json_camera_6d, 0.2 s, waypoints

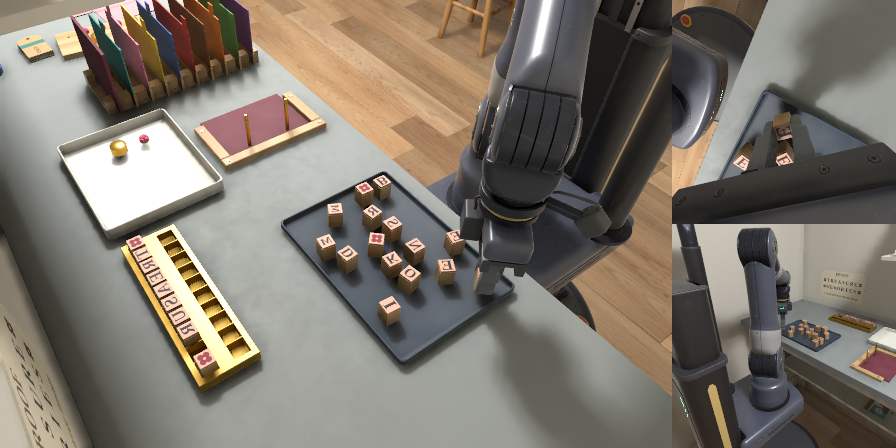R 184 64 692, -1 68 74, -15 73 -67, 19. Base. Camera 1390, 0 -68 -74
{"arm": {"position": [0.184, 0.064, 0.692], "rotation": [0.989, 0.114, -0.093, -0.147, 0.728, -0.670], "gripper": 0.019}, "base": [0.000, 0.000, 0.000]}

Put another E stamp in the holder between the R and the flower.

{"arm": {"position": [0.181, 0.049, 0.675], "rotation": [0.988, 0.117, -0.103, -0.156, 0.723, -0.673], "gripper": 0.015}, "base": [0.000, 0.000, 0.000]}
